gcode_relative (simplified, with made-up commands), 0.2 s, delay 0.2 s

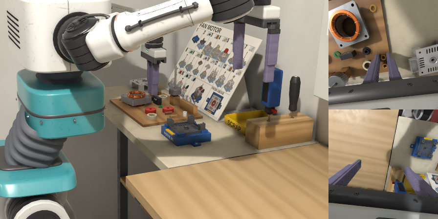R 480 -225 257, 0 0 -100, 0 100 0, 128. L 484 408 30, 0 0 -100, 0 100 0, 20. Base. Camera -267 -1302 575, 40 86 -31, 91 -42 2

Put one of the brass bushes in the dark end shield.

T2 G91 G1 X0.0 Y-0.1 Z10.1 A0.0 B0.0 C0.0 S0.3
